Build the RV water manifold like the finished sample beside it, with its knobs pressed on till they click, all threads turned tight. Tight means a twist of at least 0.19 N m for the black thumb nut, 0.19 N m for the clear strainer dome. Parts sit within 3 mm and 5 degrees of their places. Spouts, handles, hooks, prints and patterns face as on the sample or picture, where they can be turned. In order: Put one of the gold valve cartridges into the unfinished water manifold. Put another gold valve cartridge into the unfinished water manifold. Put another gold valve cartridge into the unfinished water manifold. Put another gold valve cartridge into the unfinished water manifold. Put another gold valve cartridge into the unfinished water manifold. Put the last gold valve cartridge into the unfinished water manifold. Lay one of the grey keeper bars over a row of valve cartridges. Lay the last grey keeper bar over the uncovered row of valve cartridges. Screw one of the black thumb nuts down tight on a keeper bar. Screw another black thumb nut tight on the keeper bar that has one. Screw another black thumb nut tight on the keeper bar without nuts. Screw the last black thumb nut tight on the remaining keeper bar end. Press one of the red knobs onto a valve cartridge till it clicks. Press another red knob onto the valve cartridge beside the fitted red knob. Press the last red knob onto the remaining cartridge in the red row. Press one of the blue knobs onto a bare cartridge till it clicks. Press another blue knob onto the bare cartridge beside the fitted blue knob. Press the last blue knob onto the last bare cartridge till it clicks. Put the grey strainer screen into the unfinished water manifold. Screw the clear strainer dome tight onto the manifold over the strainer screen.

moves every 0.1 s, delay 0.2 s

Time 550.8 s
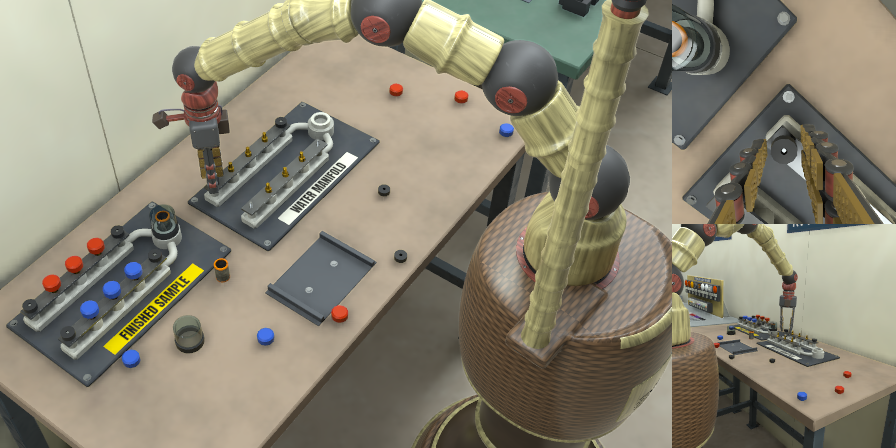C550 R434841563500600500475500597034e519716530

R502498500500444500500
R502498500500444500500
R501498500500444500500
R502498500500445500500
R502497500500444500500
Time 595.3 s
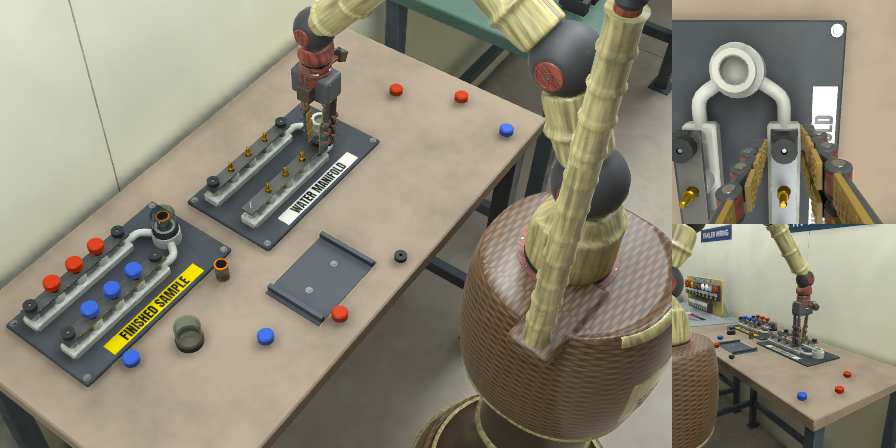C550 R487841592500600500588500453033e547698543

R501499499500445500500
R502498500500447501467
R502498500500459501500
R502498500500474500500
R501499500500487500500
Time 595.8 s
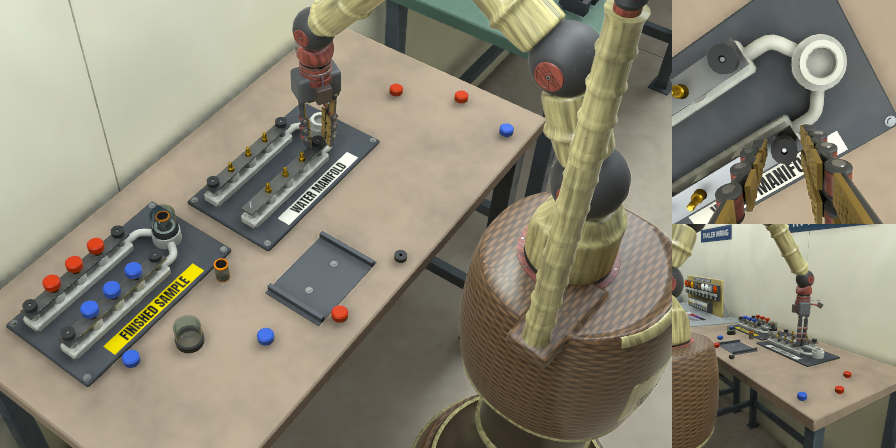C550 R487840592500600500588500547033e547698543

hold
hold
hold
hold
hold
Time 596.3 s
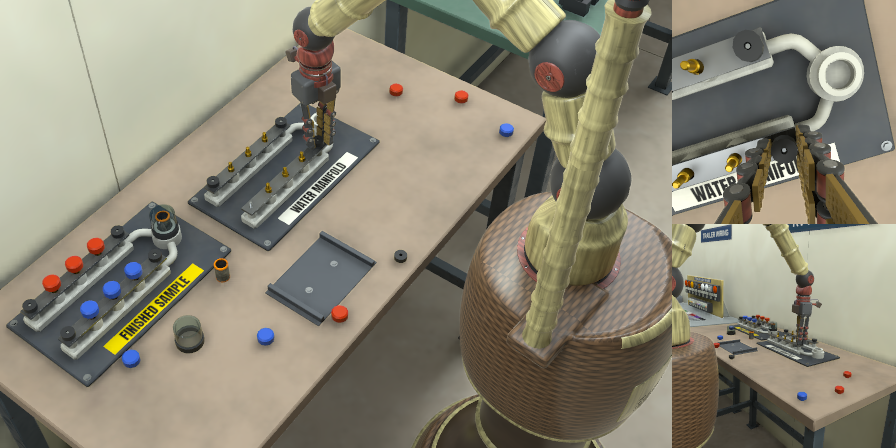C550 R487840592500600500579500561024e547698543

R502498500500523500500
R502498500500546500500
R502498500500555500500
R502498500500555500500
R502499500500556500500
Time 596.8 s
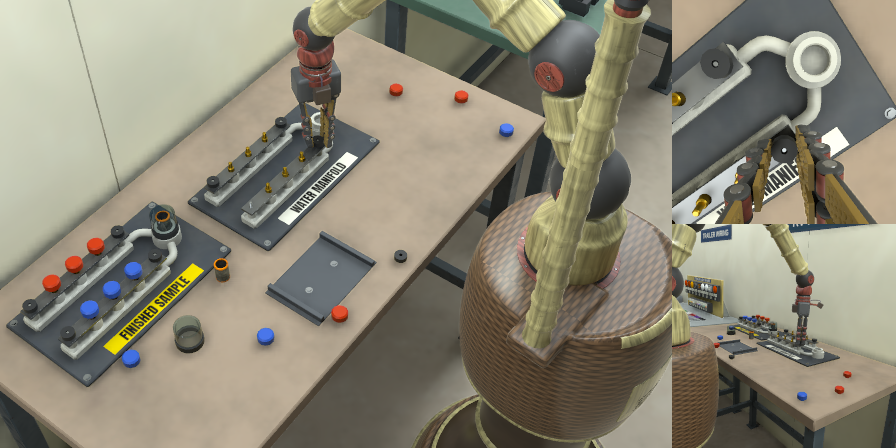C550 R487841592500600500597500524024e547698543

R502499500500556500500
R501499500500556500500
R501499500500556500500
R501499500500556500500
R501499500500556500500
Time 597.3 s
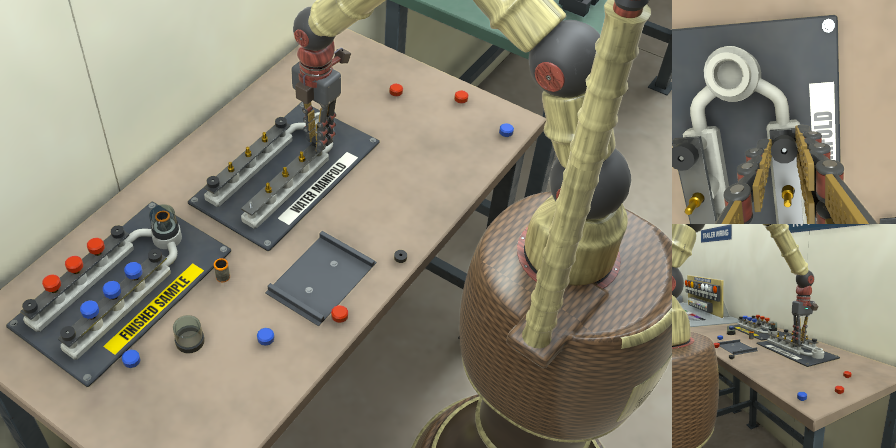C550 R487841592500600500571500430024e547698543

R501499500500556500500
R501499500500556500500
R501499500500556500500
R501499500500556500500
R501499500500556500500
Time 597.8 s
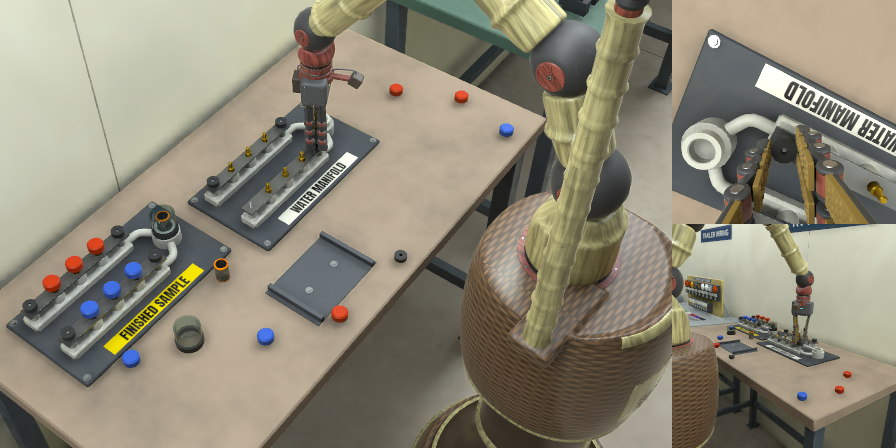C550 R487841592500600500477500403024e547698543

R501499500500556500500
R501499500500556500500
R501499500500556500500
R501499501500556500500
R501499501500556500500
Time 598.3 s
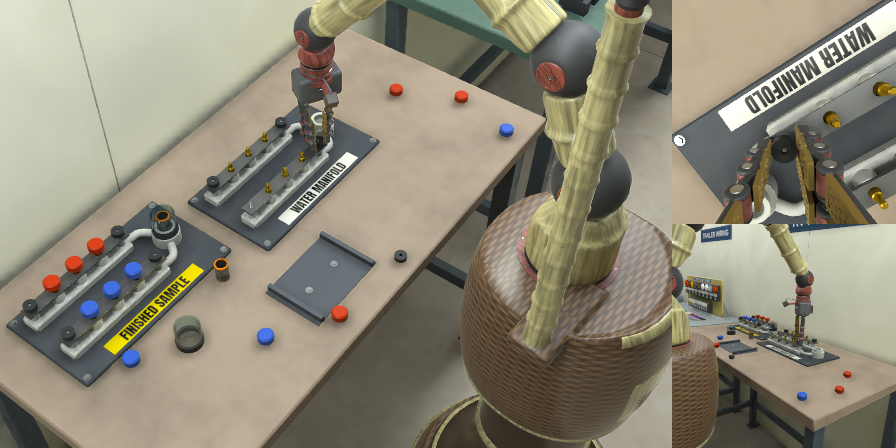C550 R487841592499600500405500468024e547698543

R501499501500556500500
R501499501499556500500
R501499501499556500500
R501499501500556500500
R501499501500556499500
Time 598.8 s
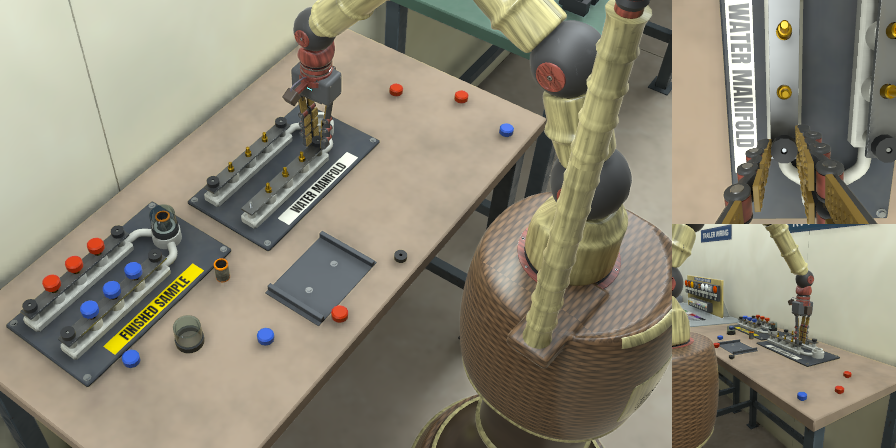C550 R487841592499600500423500564024e547698543

R501499501500556499500
R501499501500556500500
R501499501500553500510
R502499501500541500500
R502499501500526500500
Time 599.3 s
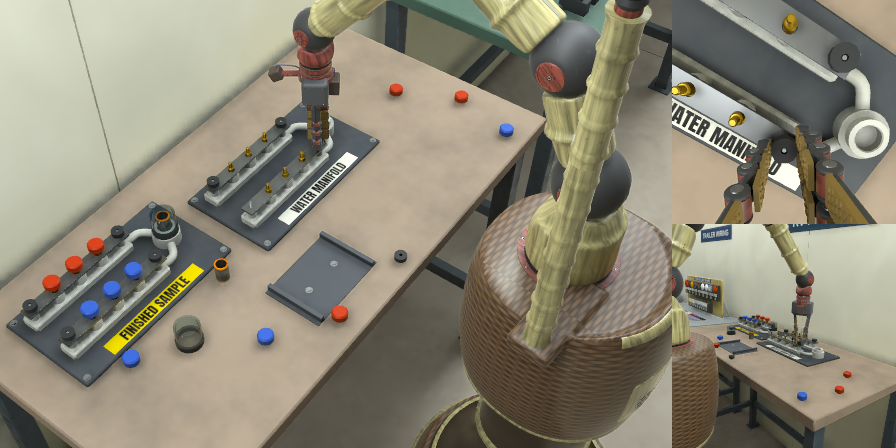C550 R487841592500600500515500599024e547699543

R502499500500513500500
hold
hold
hold
R501498500
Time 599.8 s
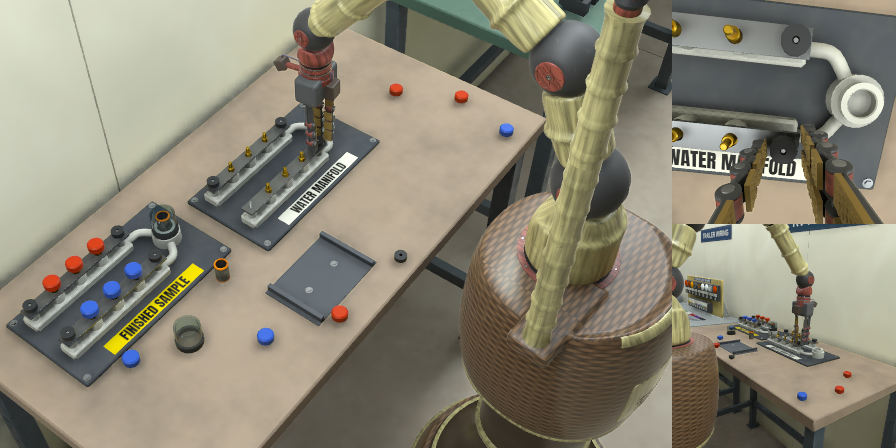C550 R487841592500600500547500588034e547699543

Re495499504
hold
hold
hold
R502498500500477500500
R502498500500455500500
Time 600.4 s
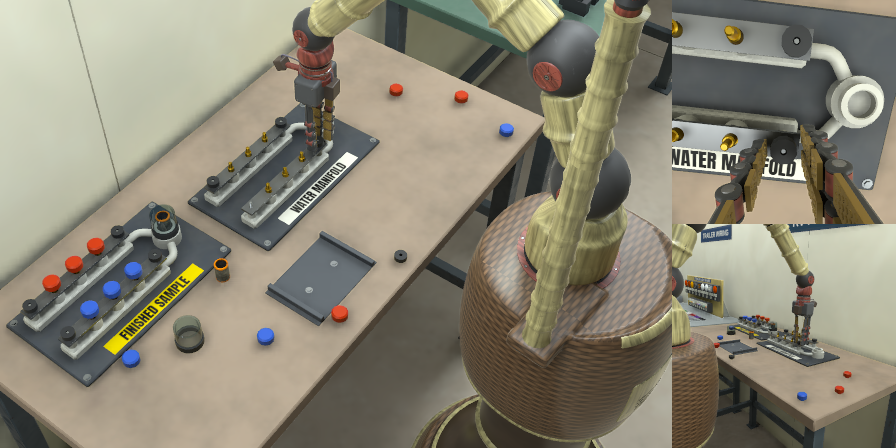C550 R487841592500600500546500589034e546698544

R501498500500445501500
R501498500500444501500
R502498500500444500500
R502498500500444500500
R501499500500444500500
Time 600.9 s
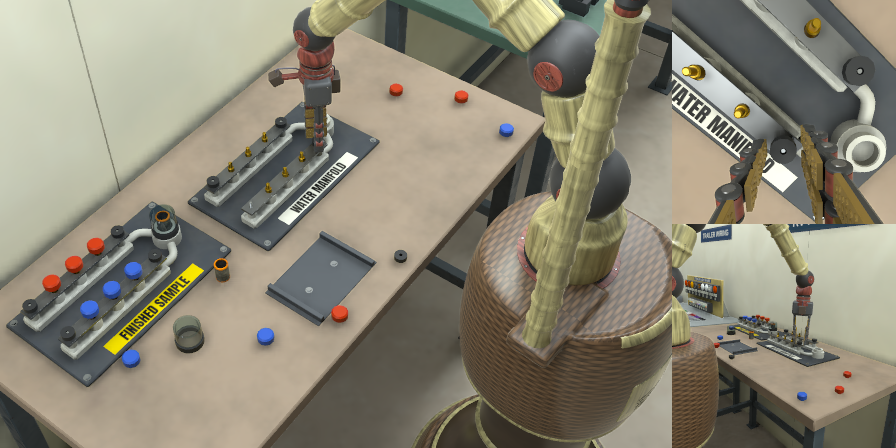C550 R487841592500600500476500597034e547698543

R501499500500444500500
R501498500500444500500
R502498500500444500500
R502498500500444500500
R502498500499444500500
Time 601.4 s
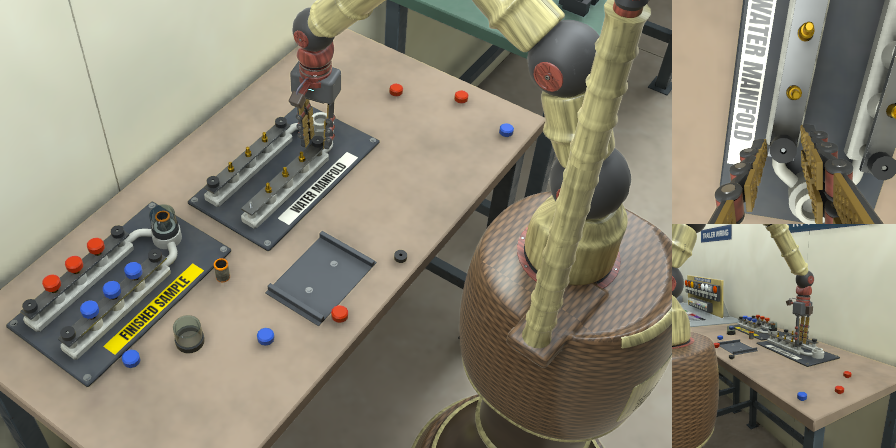C550 R487841592500600500405500530034e546698543

R501498500499445500500
R501499500500445500500
R502499500500444501500
R502498500500444501500
R502498500500444500500
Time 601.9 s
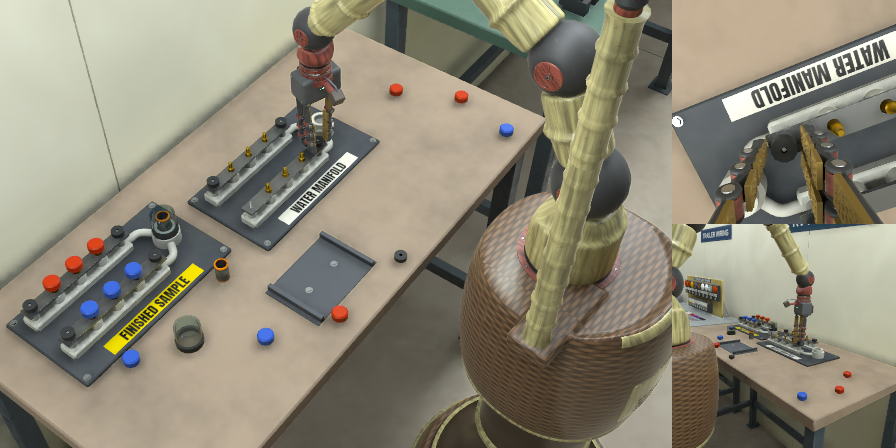C550 R487841592500600500424500435034e546698543

R501498500500444500500
R501498500500444500500
R501498500500444500500
R501498500500444500500
R501498500500444501500
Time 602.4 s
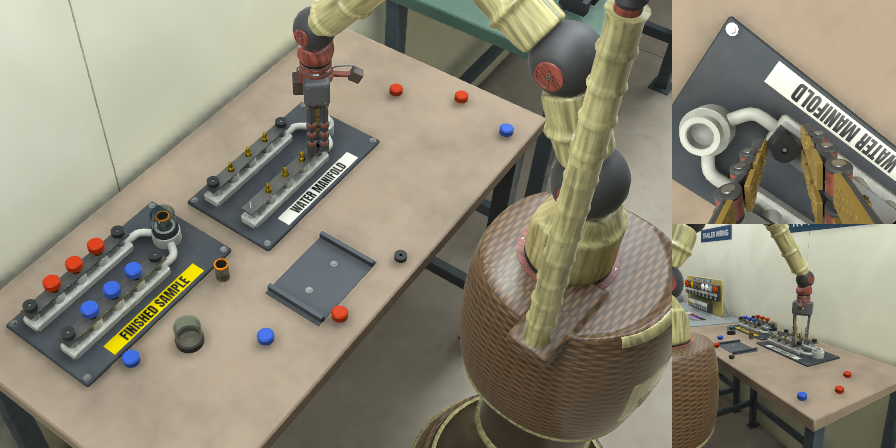C550 R487841592500600500516500401034e547698543

R502498500500444501500
R502498500500444500500
R502499500500444500500
R501499500500445500500
R501498500500445500500
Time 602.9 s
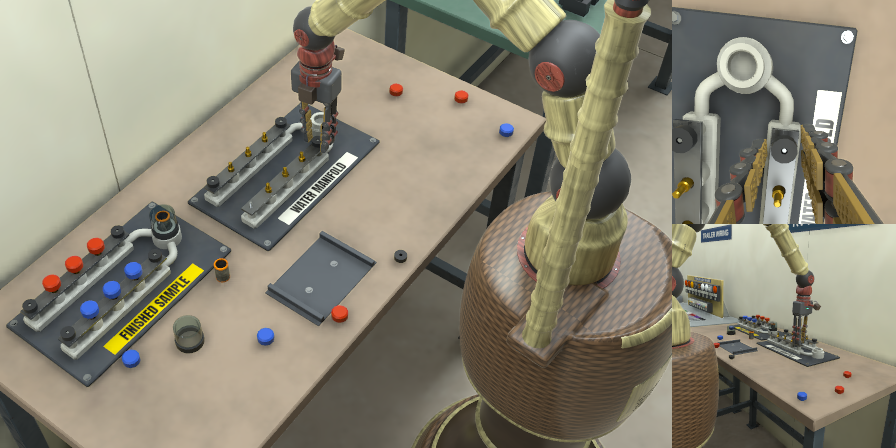C550 R487840592500600500593500462034e547698543

R501498499500447501466
R502498499500459501500
R502498500500473500500
R501498501500487500500
R501499500
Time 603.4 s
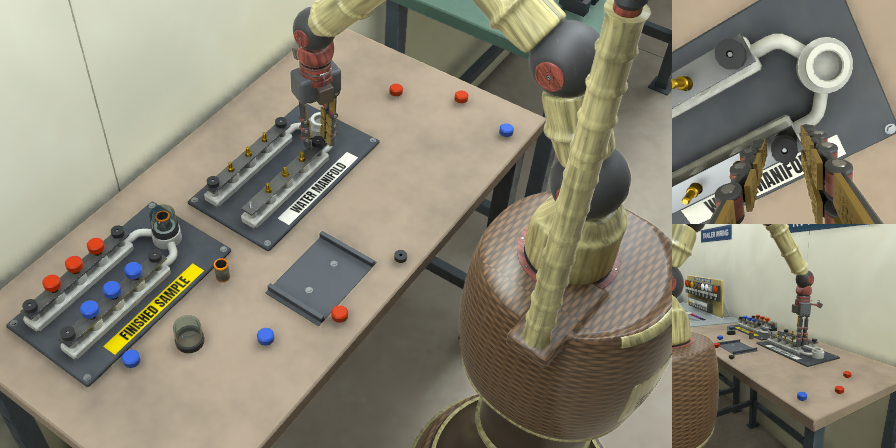C550 R487841592500600500586500552034e547698543

hold
hold
R502498500
hold
hold
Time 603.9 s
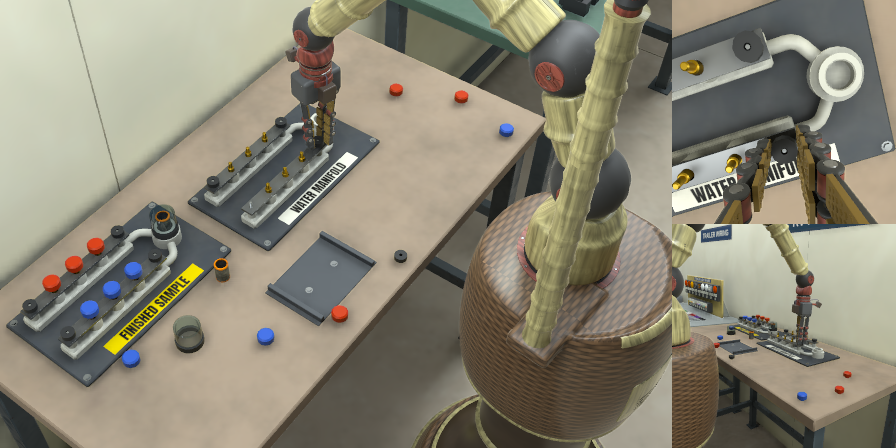C550 R487841592500600500579500561024e547698543

R502498500500523500500
R502498500500545500500
R502498500500555500500
R502498500500556500500
R502498500500556500500
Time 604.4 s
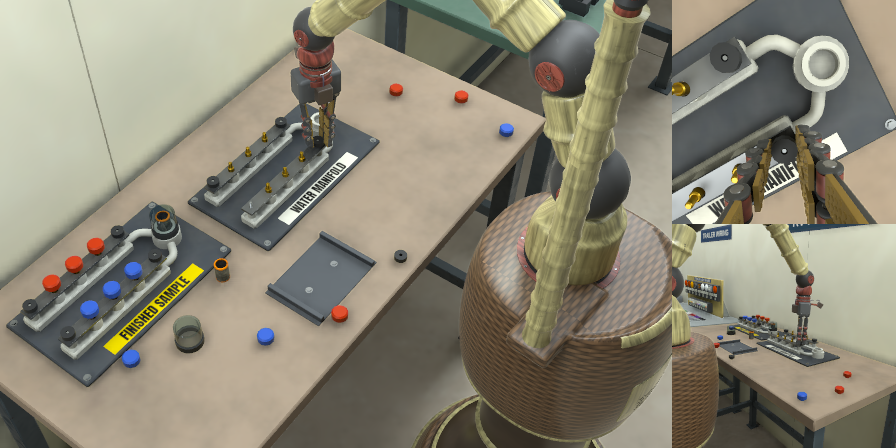C550 R487841592500600500594500533024e547698543

R502498500500556500500
R501498500500556500500
R501498500500556500500
R501498500500556500500
R501498500500556500500
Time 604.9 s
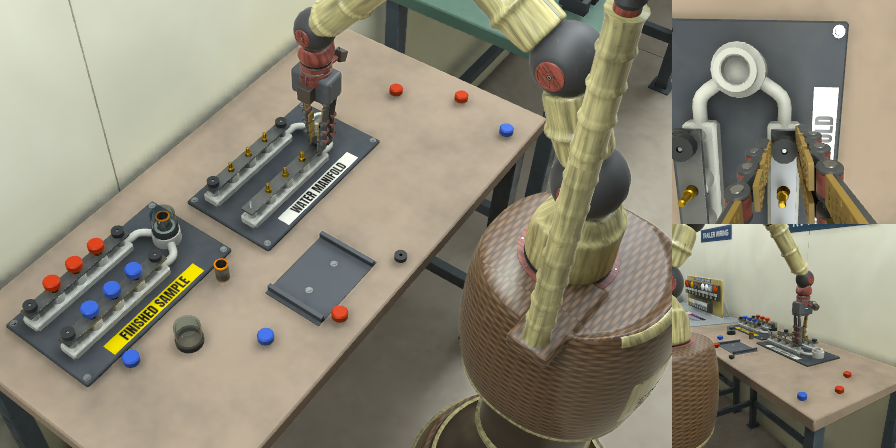C550 R487841592500600500578500437024e547698543

R501498500500556500500
R501498500500556500500
R501498500500556500500
R501498500500556500500
R501498500500556500500
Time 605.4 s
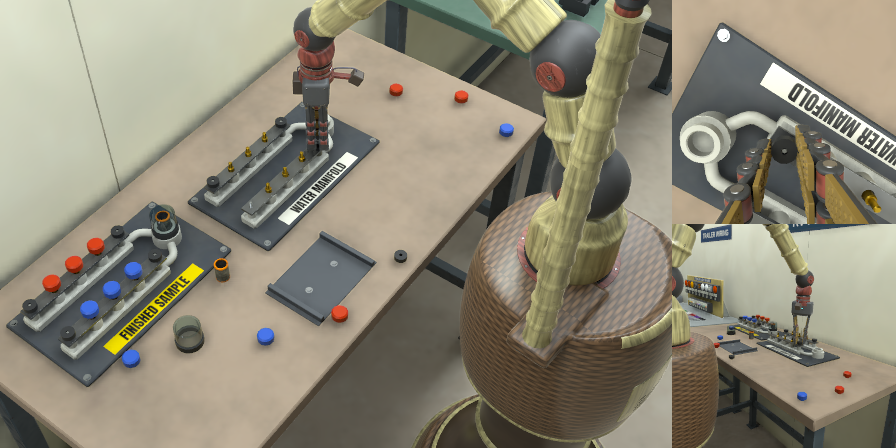C550 R487841592500600500487500401024e547698543

R501498501500556500500
R501498501500556500500
R501498501500556500500
R501498501500556500500
R501498501500556500500
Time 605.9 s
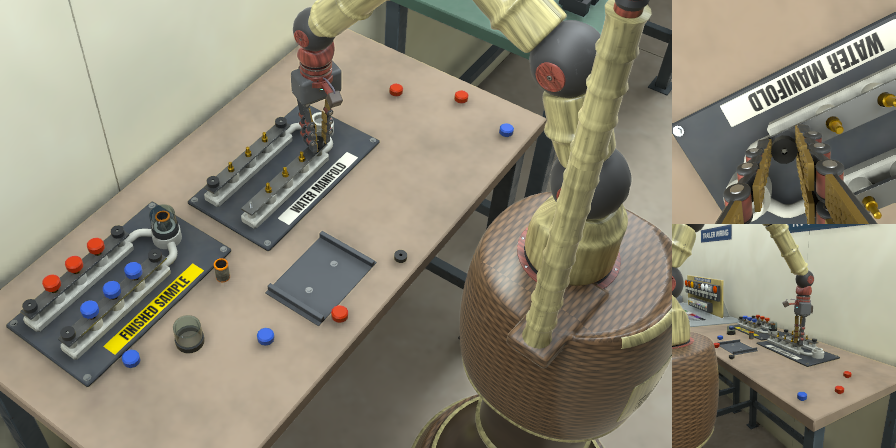C550 R487841592500600500409500459024e547698543

R501498501500557500500
R501498501500557500500
R501498501500556500500
R501498501500555500500
R502498501500551500500
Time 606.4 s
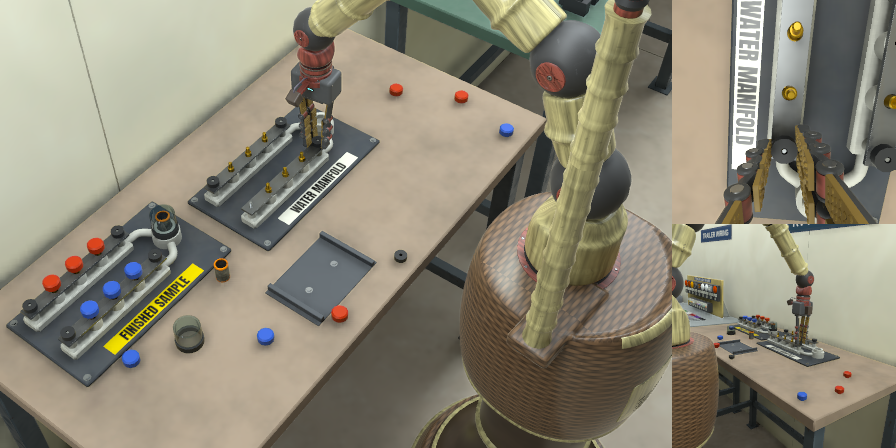C550 R487841592500600500418500557024e547699543

R501499500501547500500
R501499501501542500500
R502499501500537500500
R502498501500531500500
R501498501500526500500
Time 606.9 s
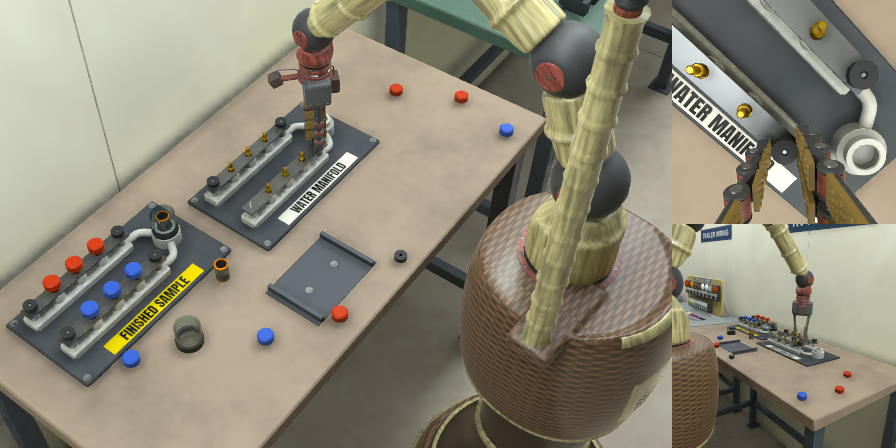C550 R487841592500600500490500600024e547699543

R501498501500516500500
hold
Re495498503
hold
hold
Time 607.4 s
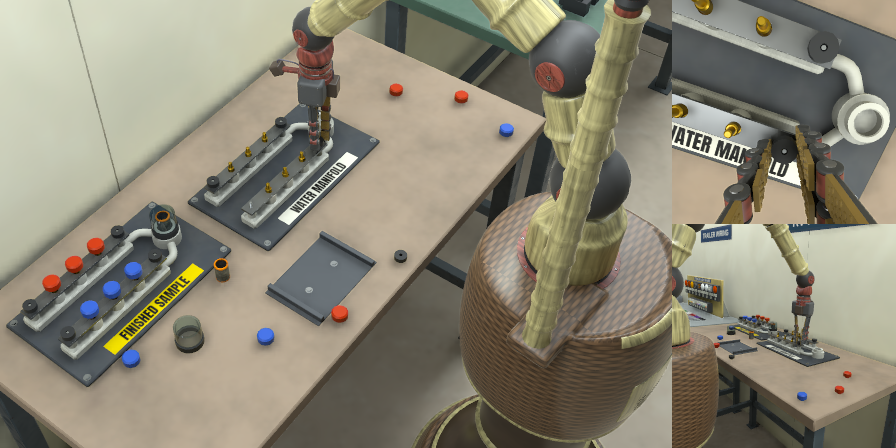C550 R487841592500600499525501597024e547699543

R502498500501501500513
R502499500
hold
hold
hold
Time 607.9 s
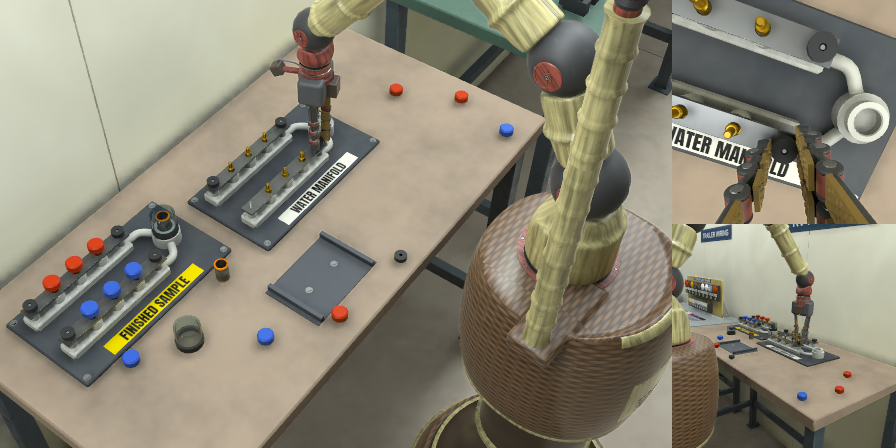C550 R487841592500600500526500597024e546698543

hold
hold
hold
R502491500
R502483500
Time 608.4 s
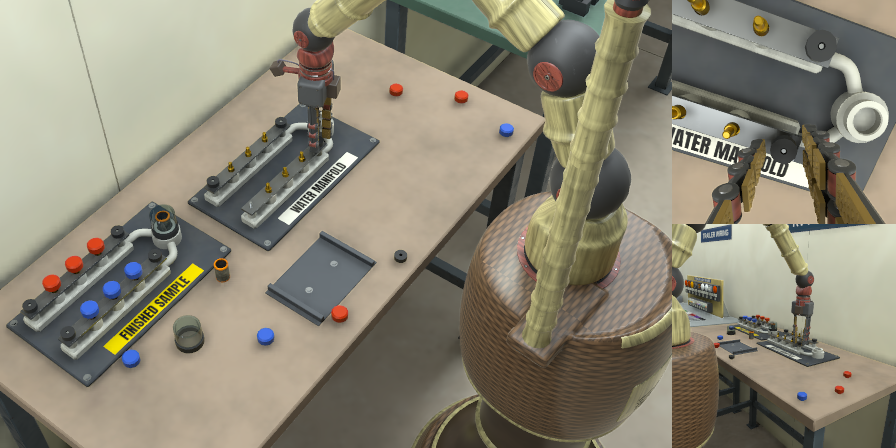C550 R487841592500600500527500596037e546698543

R504478497500497500500
R507479492499493500503
R510483486499488500500
R514488480500484500500
R516493477500482500500
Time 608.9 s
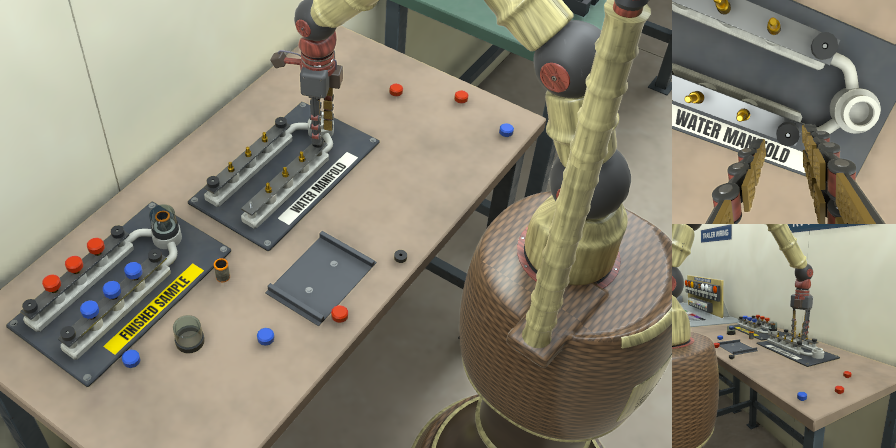C550 R488833590500600500520500598037e550694540

R516495478500482500500
R516497478499482500500
R516498478499482500500
R516499478500482500500
R516499478500482500500
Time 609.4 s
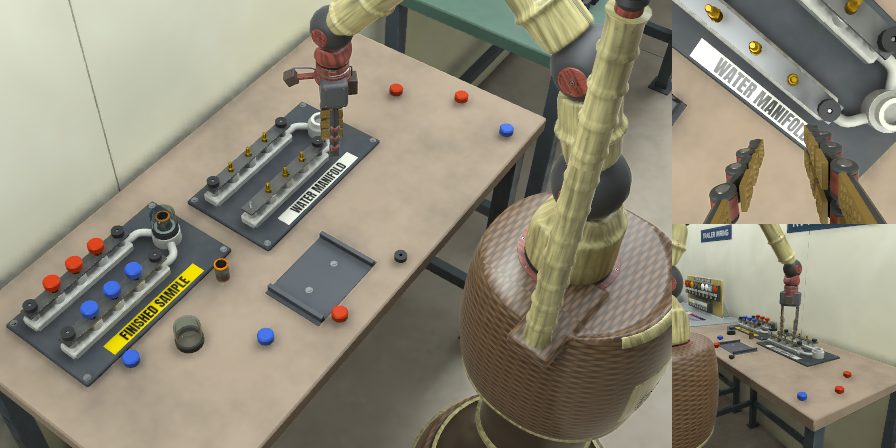C550 R496830578500600500487500599040e556688533

R516499478500481500500
R516500478499481500500
R516501477499482500500
R515501478500482500500
R516501478500482499500
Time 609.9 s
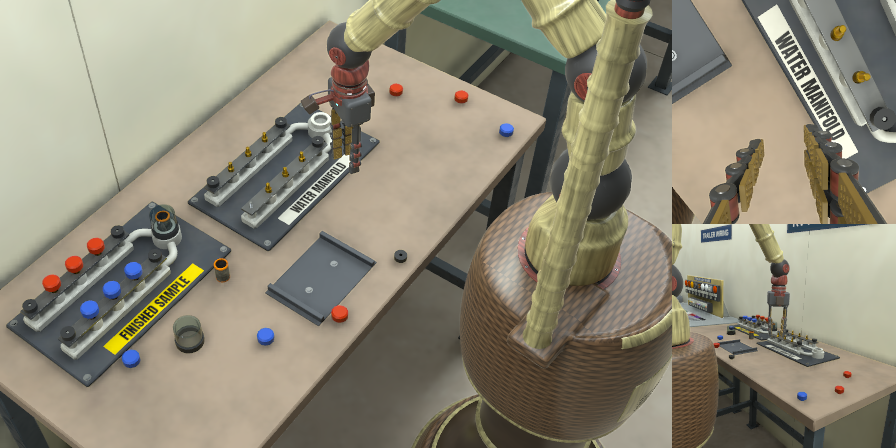C550 R503831566499600500455499589040e562684526

R516501478499482500500
R516502478499482500500e504494493
R516502478500482500500
R515502478500481500500
R516503477499481500500
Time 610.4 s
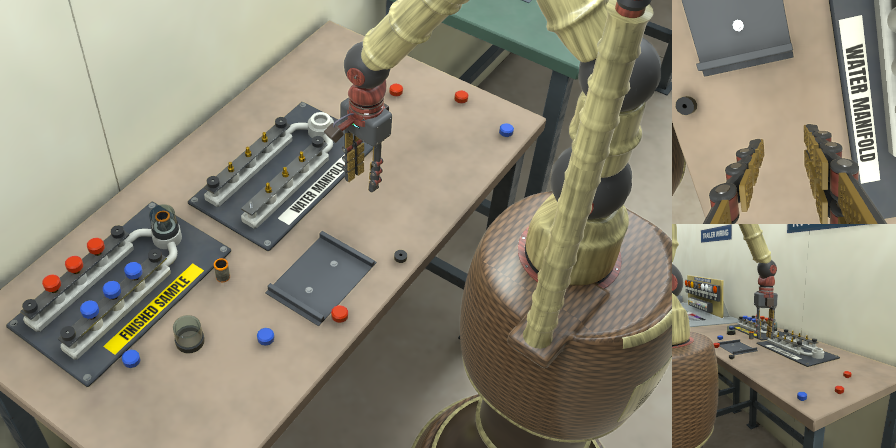C550 R511832554500600500428500569040e566681520

R516502477499482500500
R516503477500482500500
R516503478500482500500
R516503478499482500500
R516504479499482500500
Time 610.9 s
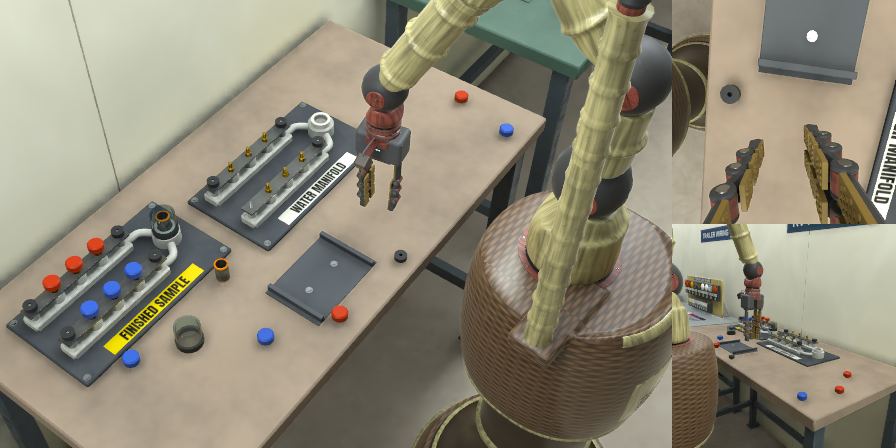C550 R518834542500600501409499541040e571678515

R516505478500482500500
R516505478500482500500
R515505478499482500500
R512506482499485500500
R510506487499489500500
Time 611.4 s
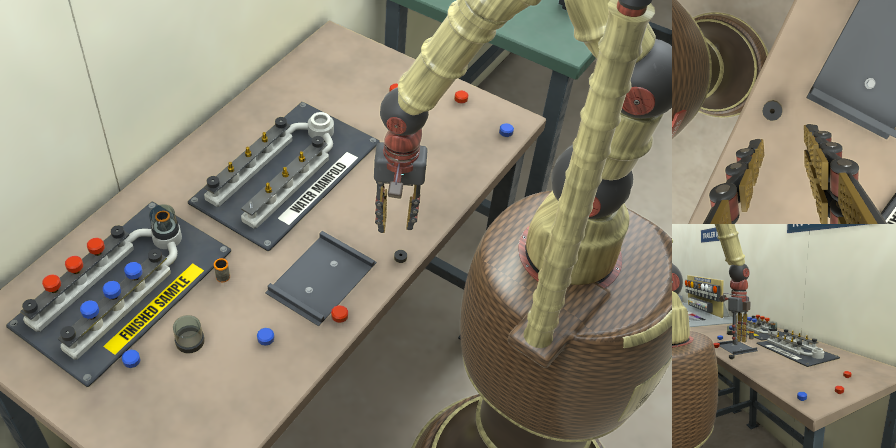C550 R526837530500600501400500509040e575677510

R506503494
R503500498500499500500
hold
hold
R500503500
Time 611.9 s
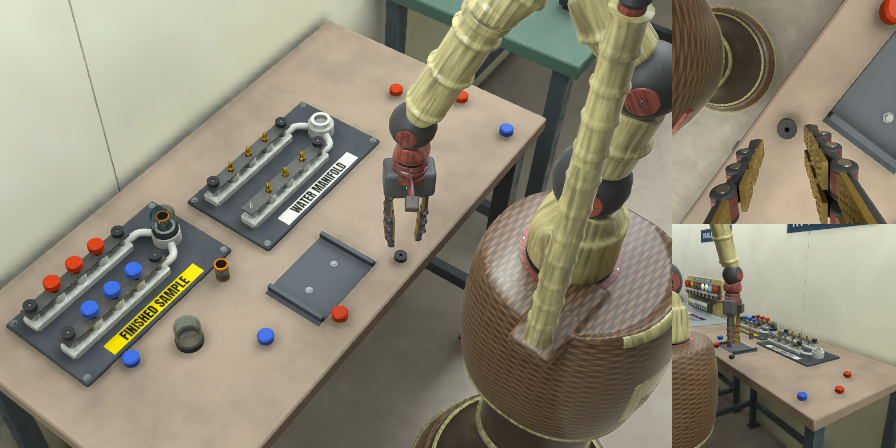C550 R529840525500600500400500495040e575678508

R499509499
R498517498
R499522499
R500522500
R501518500500500500460
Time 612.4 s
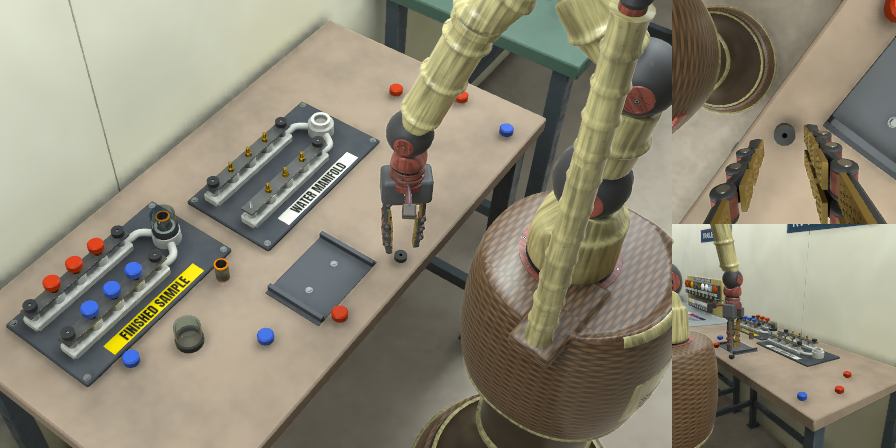C550 R528845525500600500400500495040e570680510

R501513500
R502509499
R502505500
hold
hold
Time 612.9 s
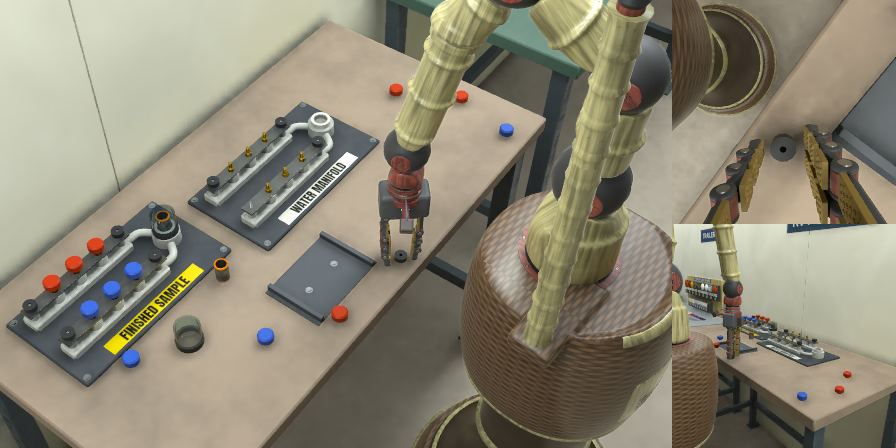C550 R528854525501600500400501496039e561686513

R501498500
hold
hold
R501490500
R500481500500499501500
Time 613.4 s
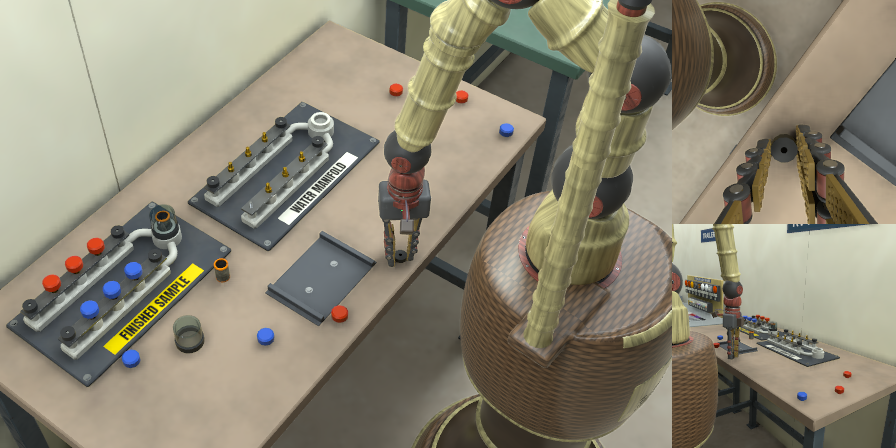C550 R528854525500600500400500495024e561686513

R496476502500496501500
R491476503500491500500
R482478506500486499500
R476482508500483499500
R474486509500481500500
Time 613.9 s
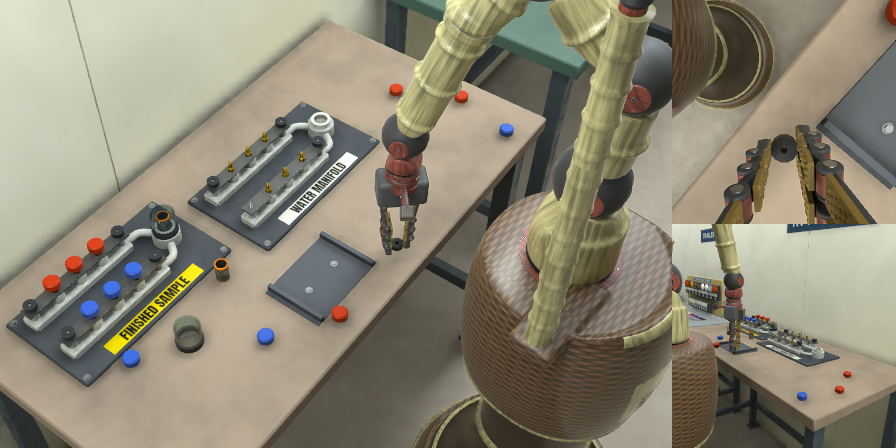C550 R525845526499600500401499486024e568681511

R474488508500481500500
R475488508500481501500
R475489508500480501500
R475490508500480501500
R474491508500481500500
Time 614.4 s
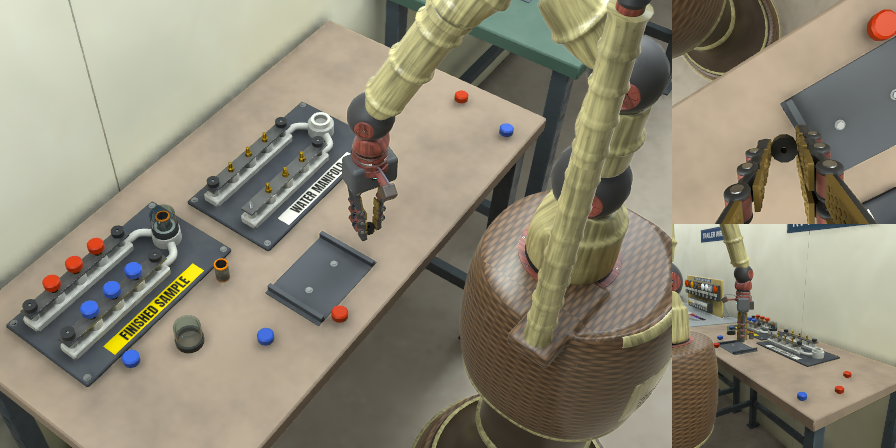C550 R510838530500600500411500454024e565681511

R474492508500481500500
R474492508500481501500
R475493508500481501500
R475493508500481501500
R475493509500481501500
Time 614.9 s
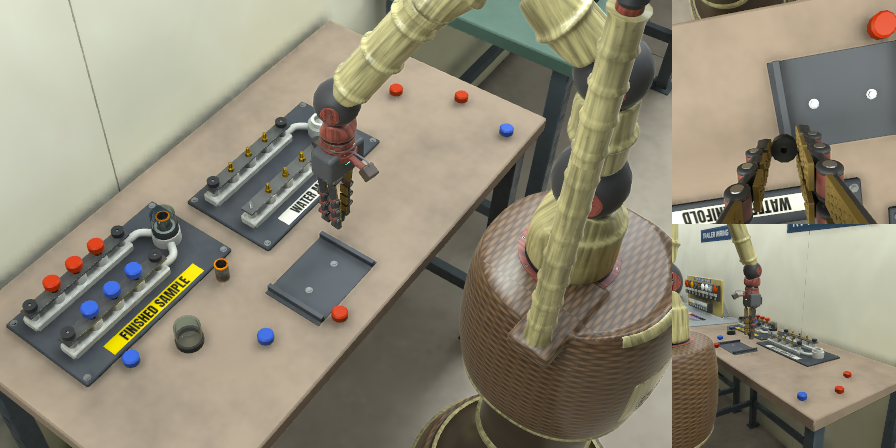C550 R496835535500600500433500425024e559682513

R475494509500481500500
R475495508500481500500
R474495508500480501500
R474495508500480501500
R475495508500481501500
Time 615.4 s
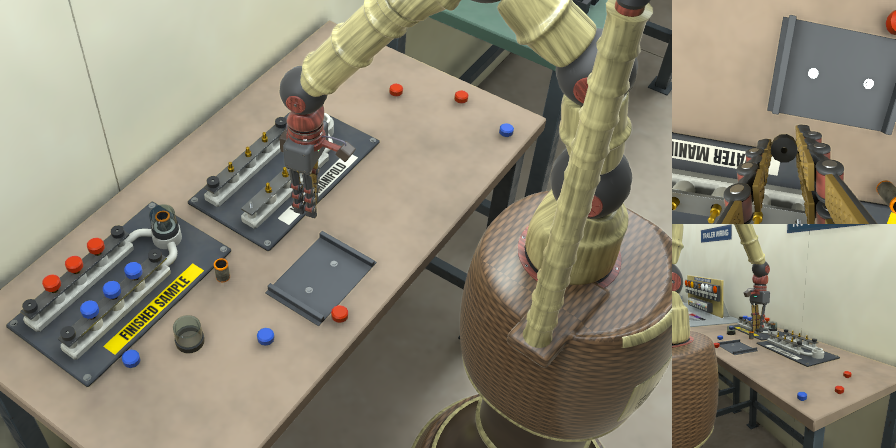C550 R482832539500600500464500407024e551686516

R475496508501481501500
R475496508501481501500
R475498508500481500500
R475499508500481500500
R474501509500481501500
